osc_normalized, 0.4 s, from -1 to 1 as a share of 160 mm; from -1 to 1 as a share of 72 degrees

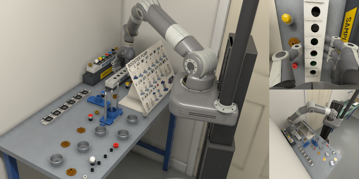R 496 -477 910, 10 17 -98, 94 -33 3, 52, tips 0 -39 176, 30 37 178, 0 37 178, -30 37 178. Base. Camera 139 1292 1903, 13 -84 -53, -98 -19 6

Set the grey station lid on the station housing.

[-0.010, 0.004, 0.000, 0.000, 0.000, 0.000, 0.31, 0.000, -0.162, 0.043, 0.000, 0.093, 0.018, 0.000, 0.092, 0.018, 0.000, 0.098, 0.019, 0.000, 0.000, 0.000]
